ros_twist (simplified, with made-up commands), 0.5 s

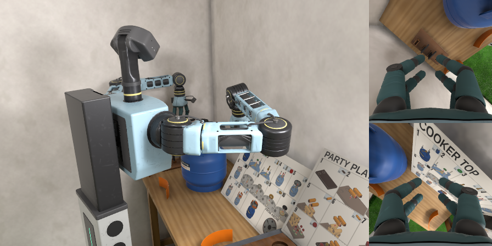R 461 -117 992, 25 11 -96, 42 -91 0, 32, tips 19 -24 131, 19 24 131, -19 24 131, -19 -24 131. L 494 376 964, 0 -1 -100, -86 -50 1, 20, tips 19 18 131, 19 -18 131, -19 -18 131, -19 18 131. Base. Camera -391 -957 1466, 53 79 -31, 82 -57 -5

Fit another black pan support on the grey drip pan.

right_twist: {linear: {x: 0.000, y: 0.000, z: 0.000}, angular: {x: 0.00, y: 0.00, z: 0.00}}
right_gripper: {position: 0.031}
right_thumb: {thumb_x: 0.000, thumb_y: 0.000, thumb_z: 0.000}
right_index: {index_x: 0.000, index_y: 0.000, index_z: 0.000}
right_middle: {middle_x: 0.000, middle_y: 0.000, middle_z: 0.000}
right_ring: {ring_x: 0.000, ring_y: 0.000, ring_z: 0.000}
left_twist: {linear: {x: 0.015, y: 0.032, z: -0.204}, angular: {x: 0.00, y: 0.01, z: -1.04}}
left_gripper: {position: 0.020}
left_thumb: {thumb_x: 0.000, thumb_y: 0.000, thumb_z: 0.000}
left_index: {index_x: 0.000, index_y: 0.000, index_z: 0.000}
left_middle: {middle_x: 0.000, middle_y: 0.000, middle_z: 0.000}
left_ring: {ring_x: 0.000, ring_y: 0.000, ring_z: 0.000}
cmd_vel: {linear: {x: 0.000, y: 0.000}, angular: {z: 0.000}}
